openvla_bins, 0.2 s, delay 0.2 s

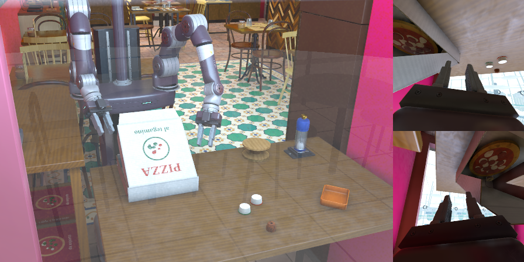R -342 -1 1517, 41 87 -28, 72 -12 69, 36. L 33 47 1578, -17 96 -22, 95 9 -31, 36. Base. Camera 1610, 1 -92 -40

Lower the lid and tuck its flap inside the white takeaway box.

154 113 130 114 78 120 97 114 141 93 134 157 137 97 128 128 128
